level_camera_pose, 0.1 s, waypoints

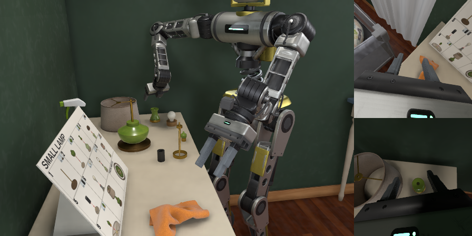R -139 430 1514, -33 66 67, 88 -3 47, 72. L 68 344 610, -53 73 -42, -62 0 78, 50. Base. Camera 570, -1 34 94, 100 2 0
R465608628467566567588497547072 L517586403447573458438500578050 B500500500

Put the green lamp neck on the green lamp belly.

R466613632469567567591500542072 L517586402447574458438500579050
